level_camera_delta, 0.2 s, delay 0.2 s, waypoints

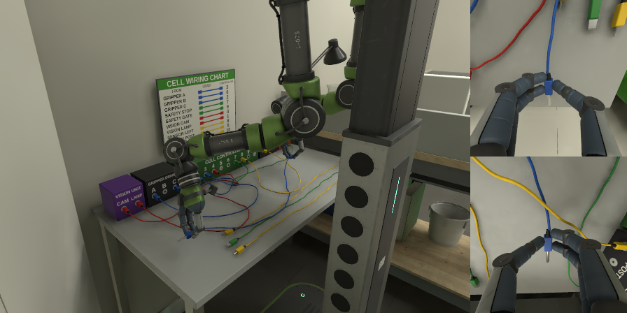R 249 530 1307, -5 99 9, -86 -9 50, 8, tips 0 -14 145, 12 11 147, -12 11 147. L -134 532 738, -8 100 3, 60 7 -80, 8, tips 0 13 144, 12 -11 146, -12 -12 146. Base. Camera 1397, -1 38 93, 100 2 0

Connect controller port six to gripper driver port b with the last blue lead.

R414490521498461500492t500504499i500497499m500496499 L420493584501540500492t500490496i500508497m500508497 B500500500
